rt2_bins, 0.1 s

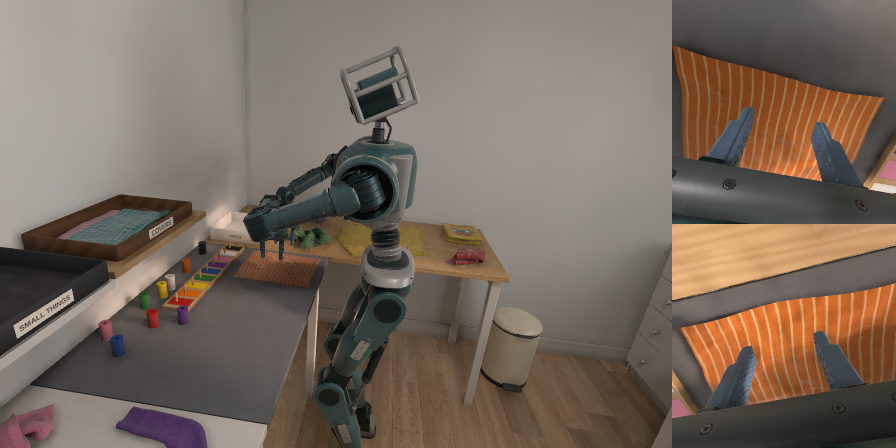R 385 -272 79, 1 0 -100, -100 2 -1, 59. L 384 -77 101, -1 0 -100, 100 -2 -1, 59. Base. Camera 28 1192 732, 9 -93 -35, -99 -12 6

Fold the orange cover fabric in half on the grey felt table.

0 127 128 118 128 128 128 118 128 128 121 128 128 128 119 128 128 128
